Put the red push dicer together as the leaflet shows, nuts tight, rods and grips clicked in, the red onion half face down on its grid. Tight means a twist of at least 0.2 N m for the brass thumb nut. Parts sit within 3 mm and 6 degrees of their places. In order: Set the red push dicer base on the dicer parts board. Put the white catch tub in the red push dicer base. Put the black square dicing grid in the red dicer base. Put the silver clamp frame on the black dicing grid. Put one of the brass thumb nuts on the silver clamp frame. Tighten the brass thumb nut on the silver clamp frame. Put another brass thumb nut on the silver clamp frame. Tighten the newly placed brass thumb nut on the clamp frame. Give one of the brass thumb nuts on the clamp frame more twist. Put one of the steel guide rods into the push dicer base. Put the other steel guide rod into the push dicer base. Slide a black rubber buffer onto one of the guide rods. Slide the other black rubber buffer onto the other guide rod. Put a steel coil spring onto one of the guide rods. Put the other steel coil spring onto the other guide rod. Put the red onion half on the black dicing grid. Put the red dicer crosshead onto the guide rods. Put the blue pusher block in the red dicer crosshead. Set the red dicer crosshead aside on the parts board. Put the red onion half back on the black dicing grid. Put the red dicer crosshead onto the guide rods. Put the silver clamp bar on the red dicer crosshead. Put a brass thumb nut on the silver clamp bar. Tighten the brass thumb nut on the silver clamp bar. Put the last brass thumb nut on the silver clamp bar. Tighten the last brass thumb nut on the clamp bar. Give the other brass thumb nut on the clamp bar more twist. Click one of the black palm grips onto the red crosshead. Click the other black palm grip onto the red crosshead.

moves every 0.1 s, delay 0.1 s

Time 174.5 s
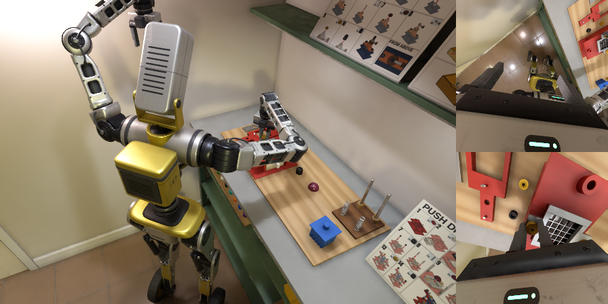C541 R547717525500600501570500428023e563675456 L426607533500600500593500463110e376587493

R497500499500560501500
R497500499500560501500e498505501
R497500500500560501500
R498500500500560501500
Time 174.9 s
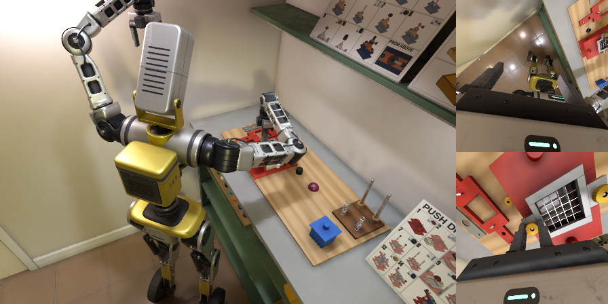C541 R547717525500600500490500401025e562678456 L426607533500600500593500463110e376587493

R500500500500560500500
R500500500500556500500
R500500500500535500500
R500500499500514500500
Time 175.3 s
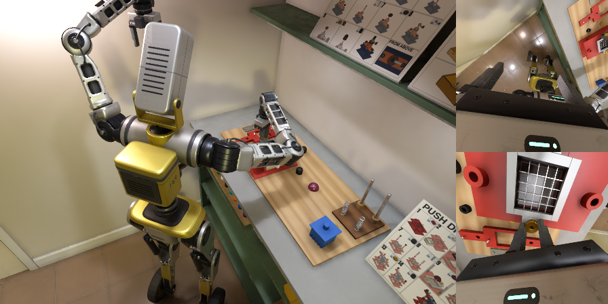C541 R547717525500600500421500439025e560681457 L426607533500600500593500463110e376587493

hold
hold
R500500499500501500514
R500500499500501500508
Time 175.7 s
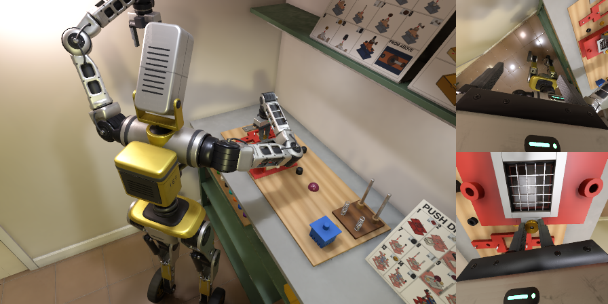C541 R547717525500600500418500443024e560681457 L426607533500600500593500463110e376587493

Re502497499
hold
hold
hold
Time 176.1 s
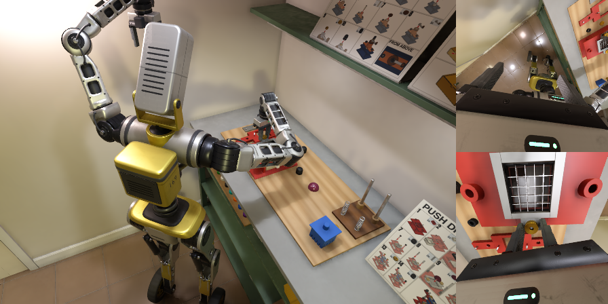C541 R547717525500600500417500444032e561680457 L426607533500600500593500463110e376587493

R500500500500500500468
hold
hold
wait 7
R499500500500510500500
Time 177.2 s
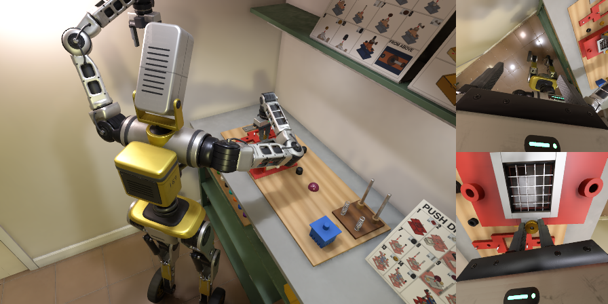C541 R547717525500600500417500444024e561680457 L426607533500600500593500463110e376587493

R499500500500519500500
R500500499500516500500
hold
hold
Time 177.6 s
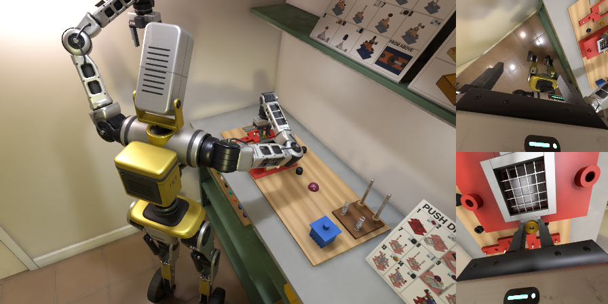C541 R547717525500600500408501460025e560681457 L426607533500600500593500463110e376587493

hold
hold
R499500500500501500514
R499500500500501500508
hold
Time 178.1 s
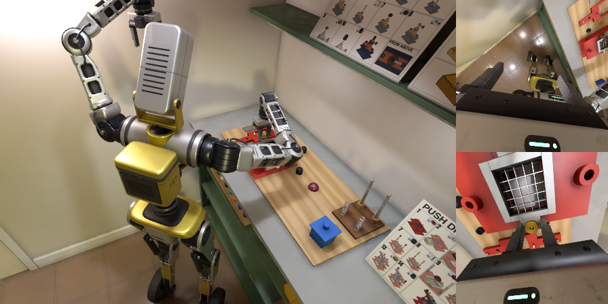C541 R546717525500600500408501461032e560681457 L426607533500600500593500463110e376587493

hold
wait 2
R505491495499497500500
R511482490498491500500
R515481486497480499500e511483491
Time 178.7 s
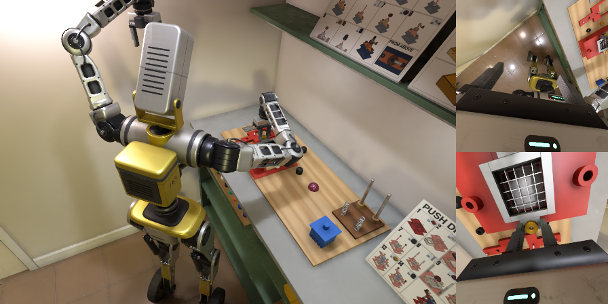C541 R548715524500600499409500458033e561679456 L426607533500600500593500463110e376587493

R515487485496469497500e514474489
R515490486496464496500e514470488
R514491487496463496500e511474489
R514492488496463495500e508483489
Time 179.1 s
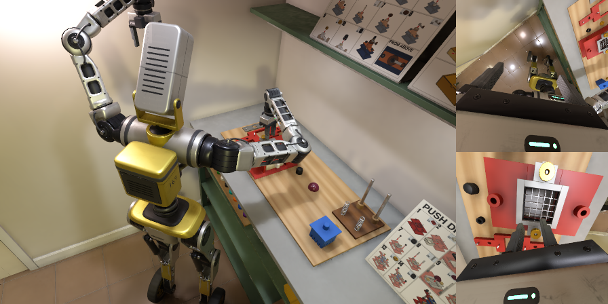C541 R554709518506600496437501422033e567668451 L426607533500600500593500463110e376587493

R513492489497463495500e506490489
R513492490498463494500e506493486
R514492491499463494500e507493481
R514492490500463494500
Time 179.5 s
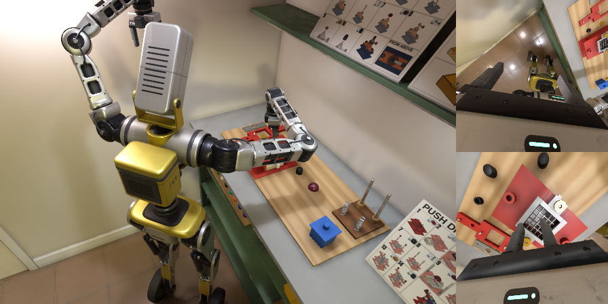C541 R560705513517599498488500401033e570664445 L426607533500600500593500463110e376587493

R514492490501463494500
R514492490501463494500
R514494489502465494500
R513499489502473496500
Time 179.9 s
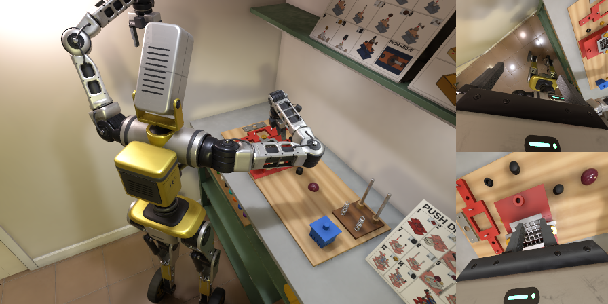C541 R566702509523597511542500409033e572662432 L426607533500600500593500463110e376587493

R511504490501482498500
R507504495500491499500
hold
R500500500
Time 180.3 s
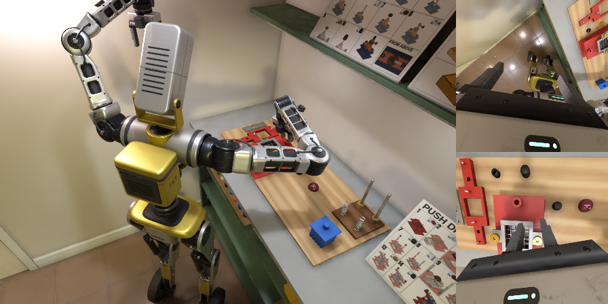C541 R570703506523596518562500422033e573661426 L426607533500600500593500463110e376587493

hold
B500500499
B500500490
B500500473
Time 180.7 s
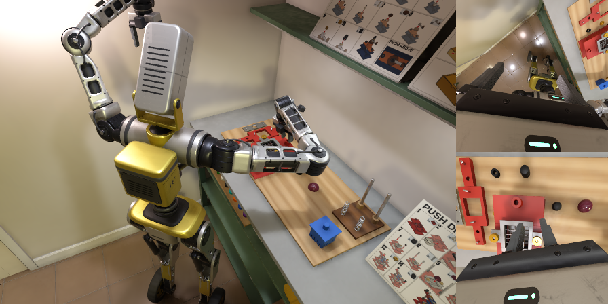C541 R571703504523596517561500421033e573661425 L426607533500600500592500462110e377587494

R501500499 L501500500 B500500456
B500500444
R501500499 B500500440
R500500499 L501500500 B500500443
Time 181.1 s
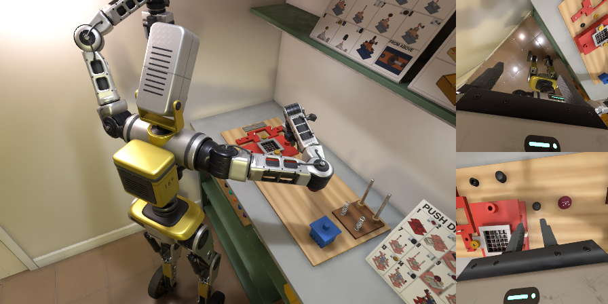C541 R580703483526596514548500412033e570661405 L442607534500600500585500448110e387587503

L500500500 B500500453
B500500469
R499500501
R499500503 L498500501
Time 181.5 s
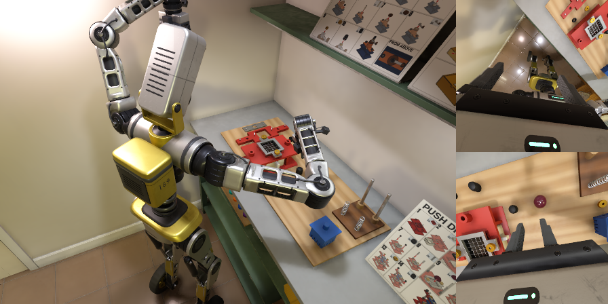C541 R585703469527596511539500408033e566661392 L453607534500600500580500440110e395587509

hold
hold
hold
R510498494500500500497
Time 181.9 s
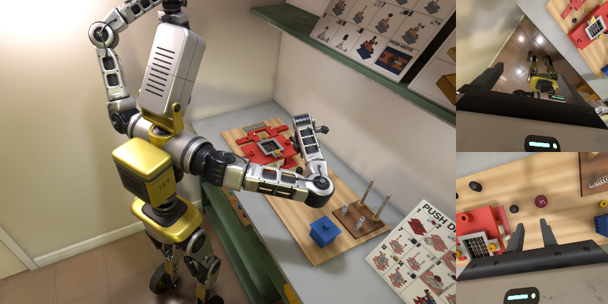C541 R584703470527596511539500408033e567661393 L452607534500600500580500440110e394587508

R521495488
R531493481501500499500
R538492477501500498500
R545490474501500498500
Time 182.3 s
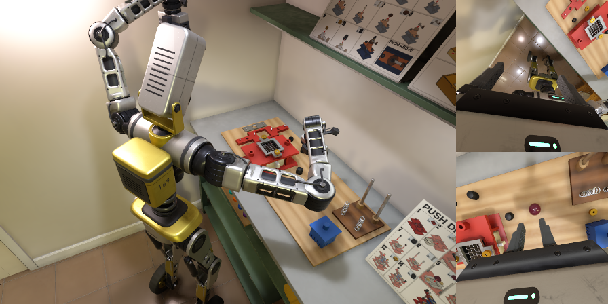C541 R597700463528595512539500408030e565659387 L452607534500600500580500440110e394587508

R548489472501500498500
R550489471501501497500
R550489471501501497500
R549490471501500497500
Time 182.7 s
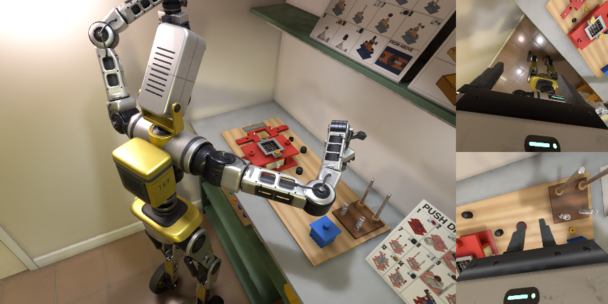C541 R618695451531594513539500408030e564658383 L452607534500600500580500440110e394587508

R548491472501500497500
R543492475
R536495479500500498500
R527499485
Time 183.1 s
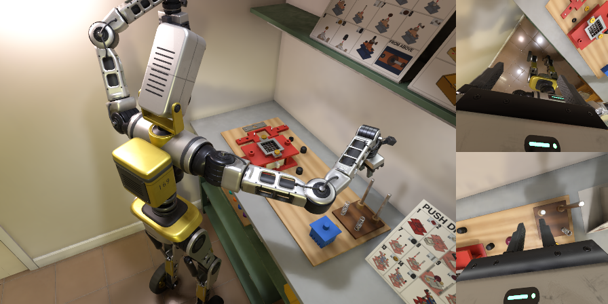C541 R636692439533593514539500408030e565657386 L452607534500600500580500440110e394587508

R518503491
R509503496
hold
hold
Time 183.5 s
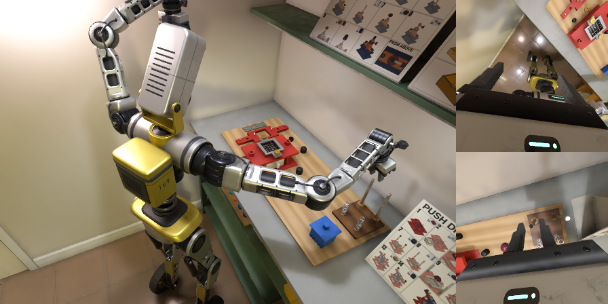C541 R641693437534593514539500408030e565658388 L452607534500600500580500440110e394587508

hold
hold
hold
R499501501
R498503502501501500500
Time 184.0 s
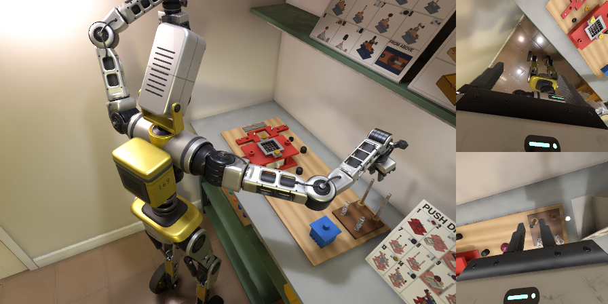C541 R641693437534593514539500408030e565658388 L452607534500600500580500440110e394587508

R498507502
R499511500
R500515500e499498496
R500516500e499499497
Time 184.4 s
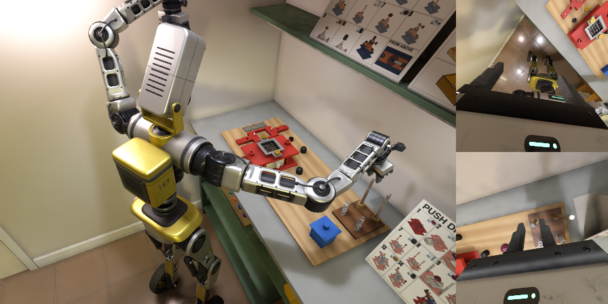C541 R641698437534593514538500408030e565658386 L452607534500600500580500440110e394587508

R500514500
R500514500
R500510500
R500507500
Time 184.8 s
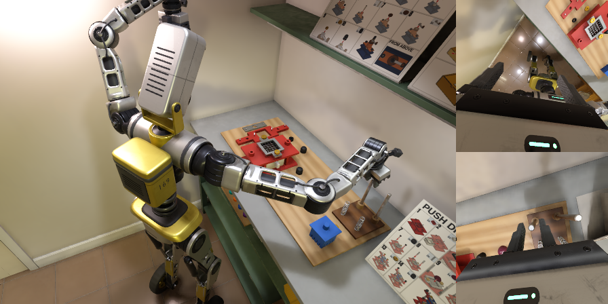C541 R641703437534593515538500407030e565659386 L452607534500600500580500440110e394587508

R500503500
hold
hold
R500500500500500500471
hold
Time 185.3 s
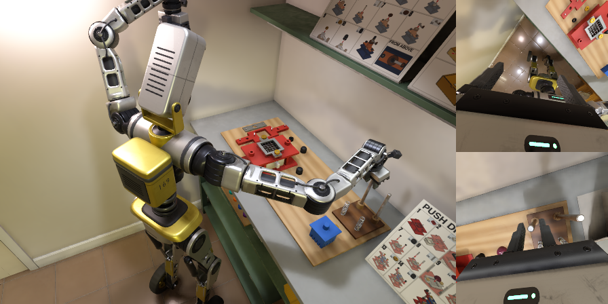C541 R641704437534593515538500408030e565659386 L452607534500600500580500440110e394587508

hold
hold
R500494500
R500482500
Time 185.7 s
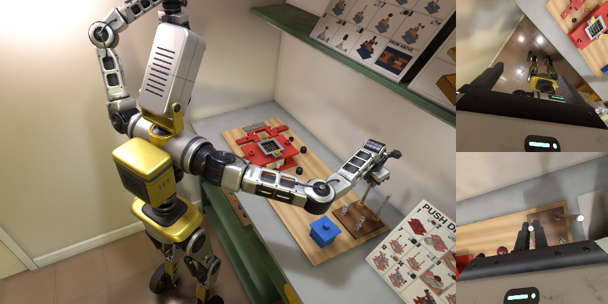C541 R641704437534593514538500408011e565659386 L452607534500600500580500440110e394587508

R498473503
R495472506
R489478515500498499500
R481486525500494499500
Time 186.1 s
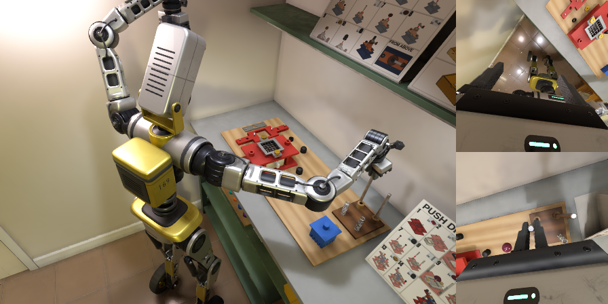C541 R638693440535593515539500408011e565657387 L452607534500600500580500440110e394587508

R473491536500490500500
R467492544500486501500
R464491548500483500500
R463491549500481500500
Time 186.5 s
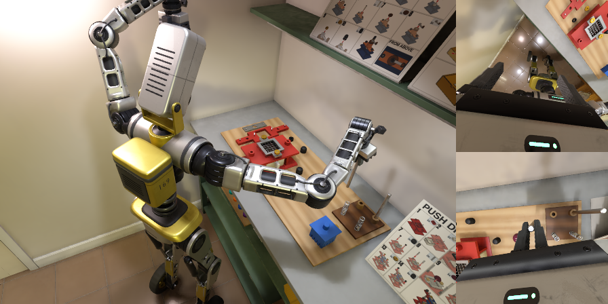C541 R625689458531593521556500417011e566658391 L452607534500600500580500440110e394587508

R463491549500480500500e505498520
R463491550500479500500
R462491549500479500500
R462491549500478500500
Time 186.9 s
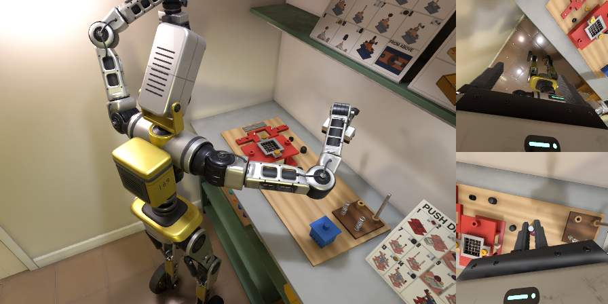C541 R609686480523593529579499438011e568658401 L452607534500600500580500440110e394587508

R462490549501478500500
R462490549501479500500
R462491548500481500500
R463492548500482500500e497493540
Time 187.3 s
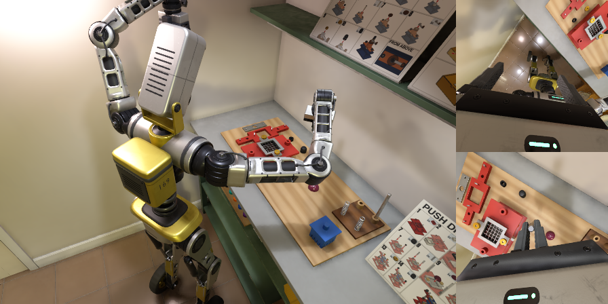C541 R592682501513593535594500466011e569658417 L452607534500600500580500440110e394587508

R465493545500484500500
R469494539501487500500
R475497531501491500500
R483499523500495500500
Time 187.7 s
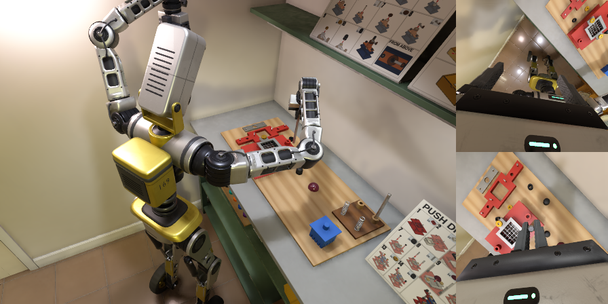C541 R579680518506593537599500485011e566656431 L452607534500600500580500440110e394587508

R490501513500498500500
R496501505
hold
hold
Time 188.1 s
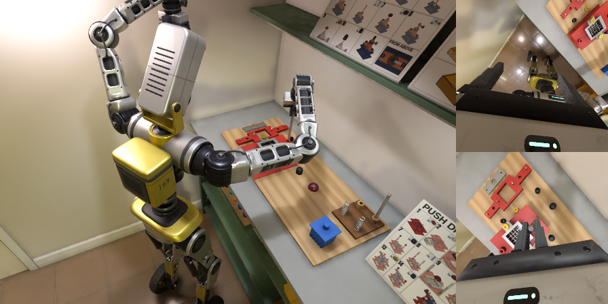C541 R576680521505593537599500487011e565656434 L452607534500600500580500440110e394587508

hold
R499502500
R499504500
R499506500
R499507500
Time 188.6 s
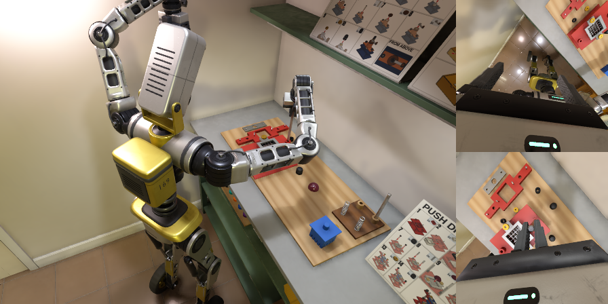C541 R576681522505593538599500487011e565656434 L452607534500600500580500440110e394587508

R500509499499500501500
R500511500
R500511500500500500500
R500509500
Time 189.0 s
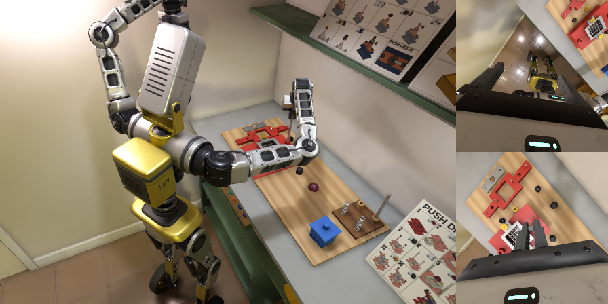C541 R576686522505593537599500487011e565659434 L452607534500600500580500440110e394587508

R500507500
R500506500
R500506500
hold
R500502500
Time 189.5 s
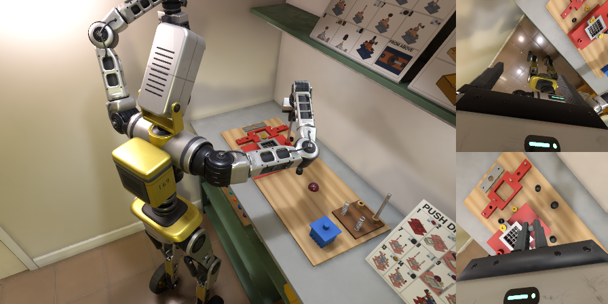C541 R576687521505593537599500487011e565659433 L452607534500600500580500440110e394587508

R500499500
R500498500
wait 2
R500498500500500500519
hold
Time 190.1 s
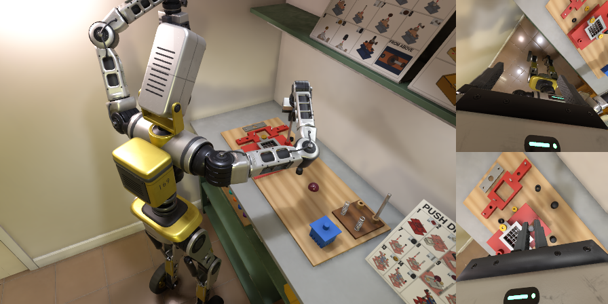C541 R576687521505593537599500487011e565659433 L452607534500600500580500440110e394587508

hold
hold
hold
hold
R502495493
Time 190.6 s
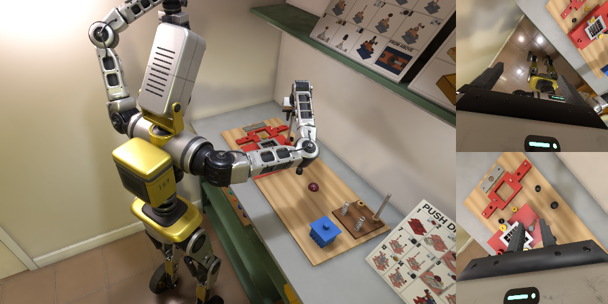C541 R576686521505593537599500487030e565659433 L452607534500600500580500440110e394587508

R506491483500502500500
R512493470500506500500
R515499458500511500500e508501461
R519503448500516500500e507500451 Le500500500
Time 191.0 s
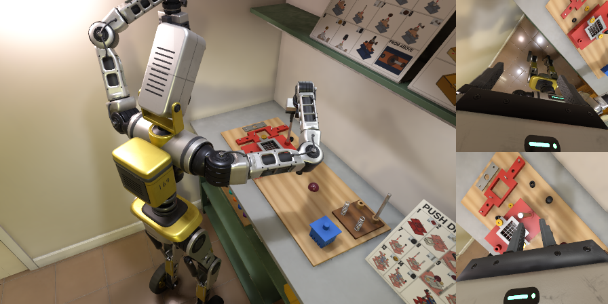C541 R580684509508593537598500478030e568659422 L452607534500600500580500440110e394587508

R522504442500520501500e504500445
R524504440500523501500e500500447
R525503440499524500500e496498449
R528504441499526500500e493496453
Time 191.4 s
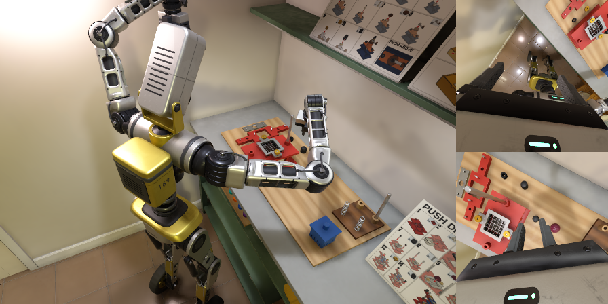C541 R590686484520593532585500448030e568658399 L452607534500600500580500440110e394587508

R531503442500527500500
R534504444500527501500
R537504446499528501500
R541504449499528500500
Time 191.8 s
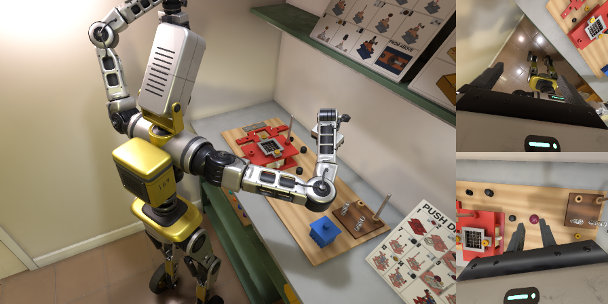C541 R605687459530593522557501418030e564656383 L452607534500600500580500440110e394587508

R544504451499527499500
R546503453500527500500
R548503455500526500500
R549504457500524500500
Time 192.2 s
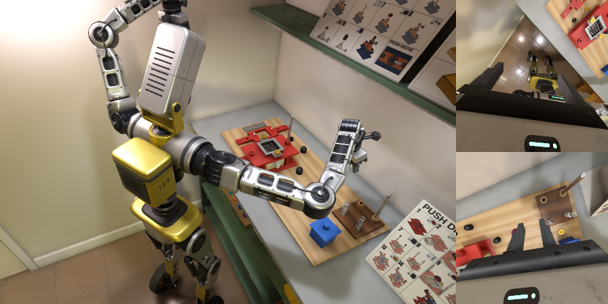C541 R625688439536593508520501402030e562656379 L452607534500600500580500440110e394587508

R548505460499521500500
R544505464499518499500
R538506469500514499500
R528508477500509499500
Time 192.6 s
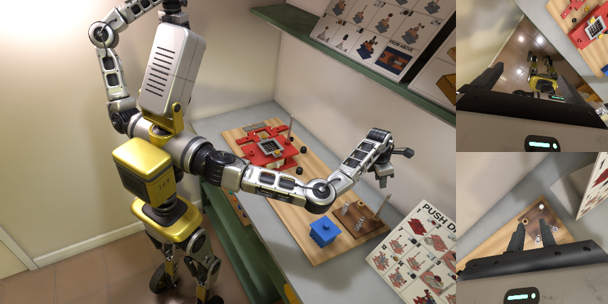C541 R643691422536593497492500400030e565657385 L452607534500600500580500440110e394587508

R519508486499504499500e503499509
R509505494499501499500
hold
R500500501
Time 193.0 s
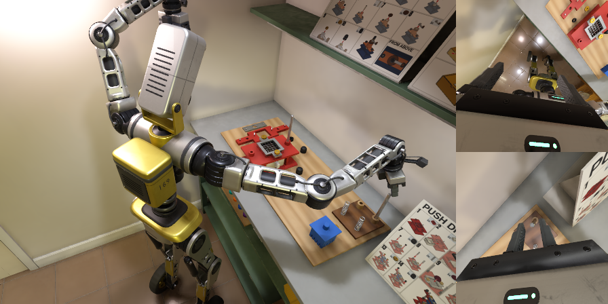C541 R648693418537593495488500401030e566657388 L452607534500600500580500440110e394587508

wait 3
R500500501
hold
R501500501
hold
